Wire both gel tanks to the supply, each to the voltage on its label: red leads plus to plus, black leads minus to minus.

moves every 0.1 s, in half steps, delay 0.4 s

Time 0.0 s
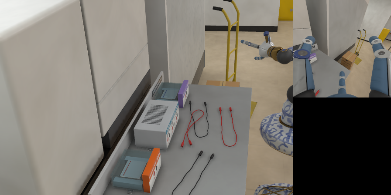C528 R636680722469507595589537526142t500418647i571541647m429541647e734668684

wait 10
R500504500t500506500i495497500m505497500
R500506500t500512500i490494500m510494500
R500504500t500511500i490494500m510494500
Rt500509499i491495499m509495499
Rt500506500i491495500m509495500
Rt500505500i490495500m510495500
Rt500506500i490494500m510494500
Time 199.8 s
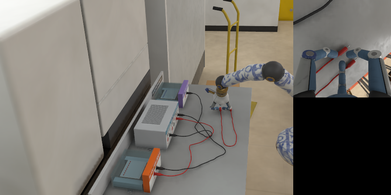C528 R591773717507588546592477532024t500480632i517510633m483510633e633680632

hold
Rt500500501
hold
Rm499499501
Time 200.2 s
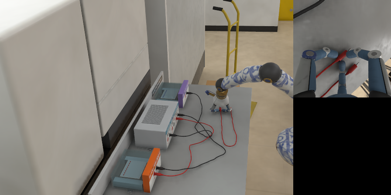C528 R591777719507588546592477532023t500480632i517510633m483510632e631682634

Rt500499501
Rt500502501i498498500m501498501
R500506502t500504501i496497500m503497501
Rm503497500
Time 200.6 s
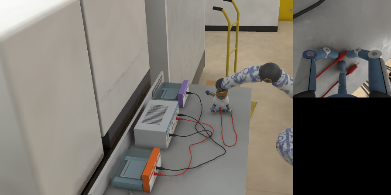C528 R591777719506588546592477532023t500481632i517510632m484511632e630682634

R502508500t500504500i495498500m504497500
R502508500t500499500
Ri496498501
R500508500498498498500m499500500
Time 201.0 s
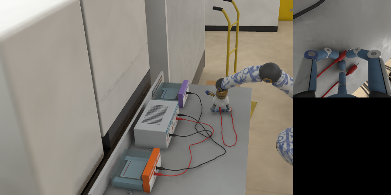C528 R591777719506588546592477532018t500484632i517508632m486509632e630682634

R500508500i496498501m499500500
R500510500t500501499i499500500m502498498
Rt500505498i495498498m507496496
Rt500507496i492496495m511494493
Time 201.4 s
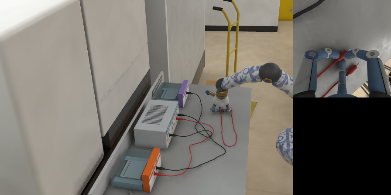C528 R591777720506588546592477532015t500484632i514508631m488507633e630682634

Rt500507496i491495495m510494493
Ri493496497
Ri496498501m510493493
Rt500506497i500500504m509492493
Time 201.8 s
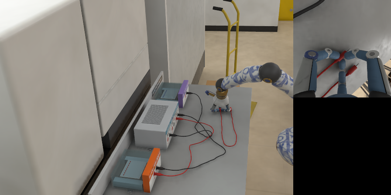C528 R591778720506588546592477532012t500485631i513507630m489507632e630682634

Rm509491492
hold
R502504500
R502496500
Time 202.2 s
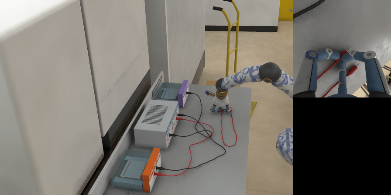C528 R591778720506589546592477533006t500486631i507504626m491507632e630682635

R502482500t500507496i501501505m509490491
R500464500t500506496i503502505m507491492
R500454500t500505496i505503505m506491492
R500456500
R500464500
R500478500i501501502
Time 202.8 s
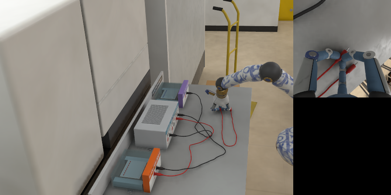C528 R591775720506589546592476533007t500486632i507504627m490507633e631682634

hold
hold
hold
R492496507502490498500
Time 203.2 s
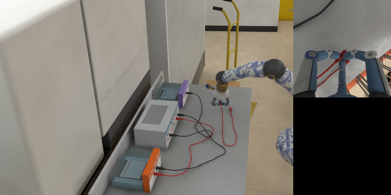C528 R591767720506589546592477533010t500485632i511506631m490506632e635678634

R485490515504480496500
R479486523504468494500
R472484528507460492500
R466486532511454491500t500506496i499500500
R464490534510448493500t500507495i498499499m508491491
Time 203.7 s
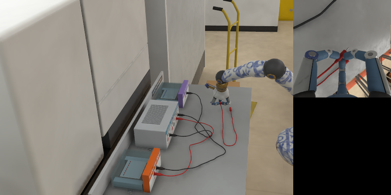C528 R590766720506588547590476535010t500485632i511506631m490506632e635678634

R466492534510446493500i499499500m507492492
R466496534512448495500i498499500m508491492
R464502534514448497500t500508495i497498499m509490491
R466506534514446497500m509490490
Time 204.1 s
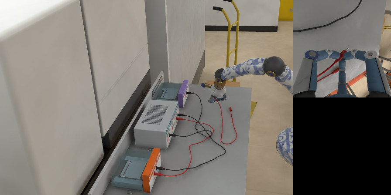C528 R584763726497586551575468558010t500485632i511506631m490506632e636676638

R468510534514446499500
R466516534514446501500
R466518534512448501500
R464518534512450503500
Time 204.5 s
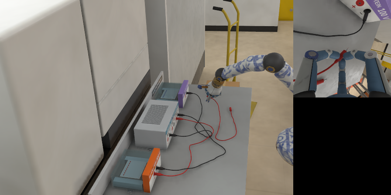C528 R576762734480582554545458579010t500485632i510506630m489506632e638675646

R454514533510456505500i500500501
R446514531508464505500
R450510523504478504500
R459506515
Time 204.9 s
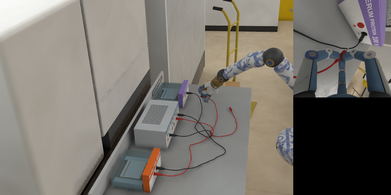C528 R567766741460577550510449585008t500485632i509505629m489506632e642674662

R478502507t500507495i502501503m508491491
R492502501t500506496i503501503m507493493
Rt500506497i496498498m508496495
hold
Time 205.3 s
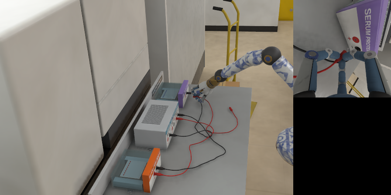C528 R556768748446573543489444582009t500485632i509505629m489506632e645680678

hold
hold
hold
hold
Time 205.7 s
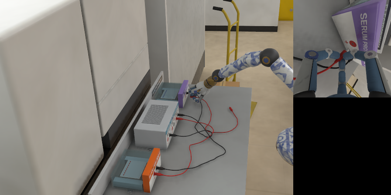C528 R553769749446573542488444582010t500485632i510505630m490506632e643682680

hold
hold
hold
hold
